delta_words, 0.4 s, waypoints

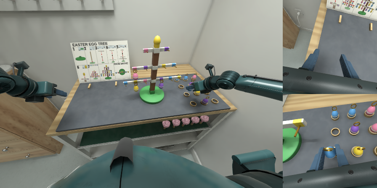R 307 381 452, -23 73 65, 94 0 33, 29. L -399 313 315, -8 82 56, 99 0 14, 56. Base. Camera 1340, 0 70 72, 100 0 0

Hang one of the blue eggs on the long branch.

R left 52 up 17 near 37 ccw 1 close 29 L right 0 B500500500
